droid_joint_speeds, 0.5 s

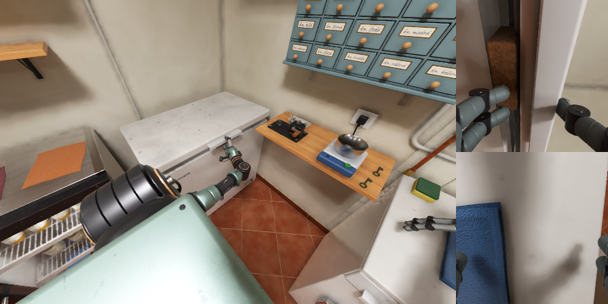R joints 57 0 58 0 -115 -90, 656 -236 922, 0 0 -100, 0 100 0, 126, tips 0 -75 146, 12 74 147, -12 74 147. L joints 10 18 72 -75 -65 -82, 545 595 833, 34 94 -1, -1 1 100, 44, tips 0 31 145, 12 -30 147, -12 -30 147. Torso joints 646. Camera 107 64 1412, 47 55 -69, 76 -65 0

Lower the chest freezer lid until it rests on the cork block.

[0.00, 0.00, 0.01, 0.00, 0.00, 0.00, 0.00, 0.000, 0.000, 0.000, 0.000, 0.000, 0.000, 0.000, 0.000, 0.000, -0.21, -0.22, 0.47, -0.10, -0.15, -0.26, 0.56, 0.000, 0.012, 0.003, 0.000, 0.000, 0.000, 0.000, 0.000, 0.000, 0.000]
